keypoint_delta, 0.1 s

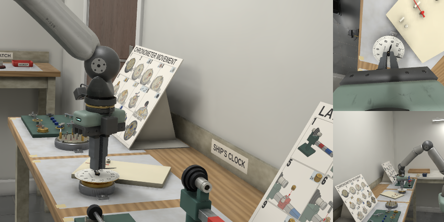R -130 368 1189, 0 100 0, 72 0 69, 8. Camera 431, 1 20 98, 100 -6 0

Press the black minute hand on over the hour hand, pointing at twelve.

R500502500506501506494501495
